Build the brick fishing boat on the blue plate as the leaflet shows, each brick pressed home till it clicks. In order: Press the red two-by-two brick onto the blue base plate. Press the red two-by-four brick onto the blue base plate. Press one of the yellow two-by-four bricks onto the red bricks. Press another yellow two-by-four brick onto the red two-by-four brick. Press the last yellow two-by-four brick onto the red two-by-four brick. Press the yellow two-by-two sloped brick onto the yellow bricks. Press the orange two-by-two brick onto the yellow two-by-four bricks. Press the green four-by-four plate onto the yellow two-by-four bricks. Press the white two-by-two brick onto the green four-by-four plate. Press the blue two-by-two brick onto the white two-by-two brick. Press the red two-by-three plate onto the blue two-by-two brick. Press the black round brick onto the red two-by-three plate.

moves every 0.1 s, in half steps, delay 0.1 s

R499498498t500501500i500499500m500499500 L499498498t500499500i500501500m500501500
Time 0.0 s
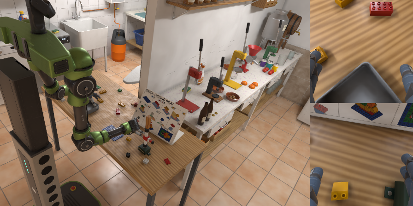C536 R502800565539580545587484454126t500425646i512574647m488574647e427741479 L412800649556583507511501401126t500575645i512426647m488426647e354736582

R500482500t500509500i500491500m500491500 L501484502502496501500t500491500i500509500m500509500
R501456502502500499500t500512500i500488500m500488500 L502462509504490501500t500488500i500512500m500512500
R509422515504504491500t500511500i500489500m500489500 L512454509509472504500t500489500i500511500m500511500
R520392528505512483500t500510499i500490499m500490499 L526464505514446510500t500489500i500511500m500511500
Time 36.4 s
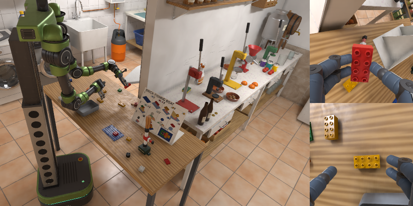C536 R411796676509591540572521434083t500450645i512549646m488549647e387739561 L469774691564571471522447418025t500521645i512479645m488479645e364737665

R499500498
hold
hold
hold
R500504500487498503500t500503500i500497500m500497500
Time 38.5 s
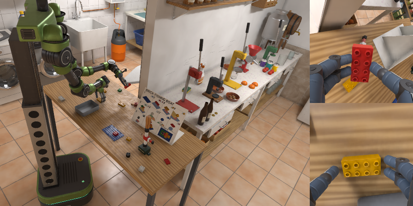C536 R411810678500600500572500430072t500455645i512544646m488544647e396729587 L469774691564571471522447418025t500521645i512479645m488479645e364737665

Rt500505500i500495500m500495500
R499500498t500505500i500495500m500495500
Rt500505500i500495500m500495500
R501484498504502501500t500500501i500499500m500499500
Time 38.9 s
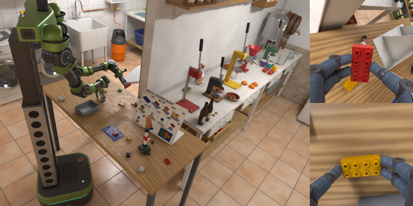C536 R412810678500600500572500430062t500460645i512539647m488539647e396729587 L469774691564571471522447418025t500521645i512479645m488479645e364737665

R503460497510502503500t500513498i500490499m500490499
R519446484525510507500t500527493i500480496m500480496
R540446459546522514500t500537487i500472493m500472493
R559452422558534521500t500535488i500471493m500472493
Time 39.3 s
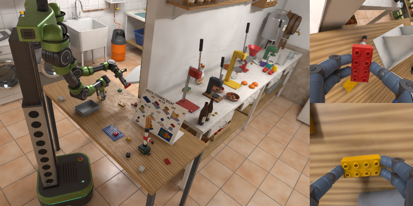C536 R413804677498600509569508428058t500463645i512538646m488538647e395732583 L469774691564571471522447418025t500521645i512479645m488479645e364737665

R574454391564544525500t500535488i500469492m500469492
R579456372557548525500 L497502479502504499500
R577462361547548525500 L494510451505512497500
R575468356538548522500 L492520413509524496500
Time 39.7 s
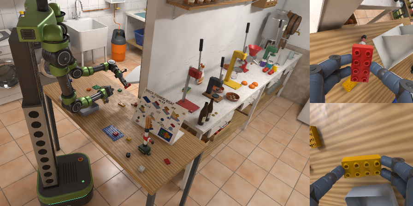C536 R425797661491590543547542423057t500464645i512538646m488538646e389740557 L469774689564571471521447418025t500521645i512479645m488479645e364737665

R573474354528546520500 L488530379512532495500
R571480353522544518500 L484534355514538495500
R571482353517544515500 L483536345514542493500
R569484353513544512500 L482536340516546496500
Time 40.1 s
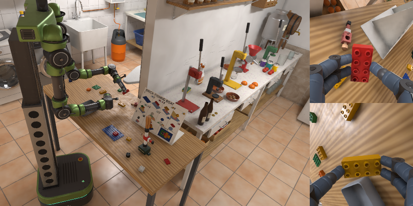C536 R438792637494580560521559422057t500464645i512538646m488538646e377741541 L467779669560572465504453412025t500521645i512479645m488479645e361739660

R567484352510544509500 L480536340516548496500
R565484352507542506500 L480534340517548498500
R565482352506542502500 L477534341519548499500
R562482351504540501500 L477534341520550501500
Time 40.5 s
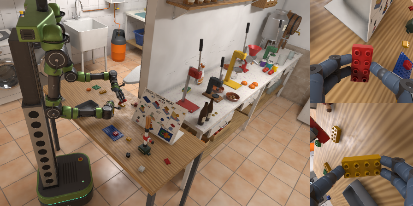C536 R449789612505576565498565424057t500464645i512538646m488538646e366740540 L464785642551574457478462410025t500521645i512479645m488479645e359740654

R560484350502538499500 L475534341523550506500
R556484349501536498500 L478530339526550511500
R550486346497536497500 L478530337531548516500
R545486344495536497500 L478526337541546523500
